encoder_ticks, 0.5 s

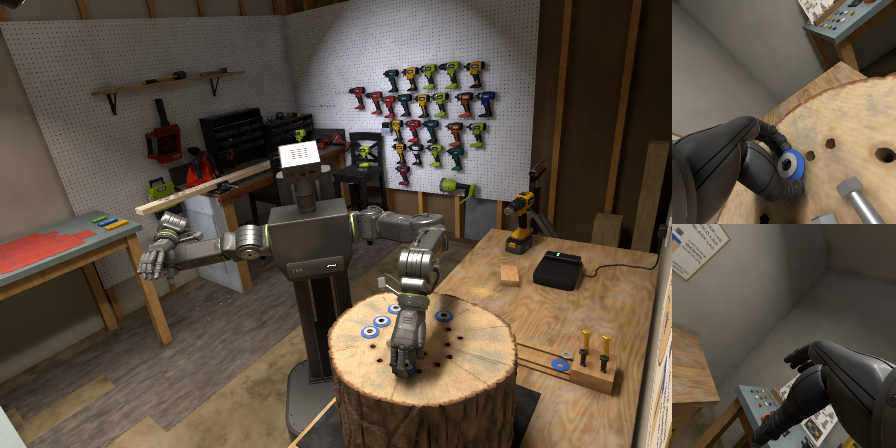R joints 146 103 -101 135 -110 65 -143, 420 -371 1099, 64 0 -77, 77 0 64, 81, tips 13 -10 103, 18 89 104, 3 90 105, -11 90 102, -24 88 86. L joints 104 29 -93 54 99 -63 -2, 697 176 968, 1 0 -100, -88 47 0, 37, tips 13 -13 104, 20 -63 106, 6 -62 105, -8 -35 50, -18 -34 45. Torso joints 559. Base. Camera 1349 65 1566, -92 2 -38, 7 99 -12
3714,3217,900,3588,797,2791,416,81,13,-10,103,18,89,104,3,90,105,-11,90,102,-24,88,86,3236,2375,991,2665,3173,1328,2024,37,13,-13,104,20,-63,106,6,-62,105,-8,-35,50,-18,-34,45,559,0,0,2048

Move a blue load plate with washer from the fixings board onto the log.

3714,3216,900,3587,797,2791,416,81,13,-10,103,18,89,104,3,90,105,-11,90,102,-24,88,86,3235,2374,991,2663,3174,1327,2024,42,13,-10,104,20,-66,106,6,-65,105,-8,-35,50,-17,-34,44,559,0,0,2048
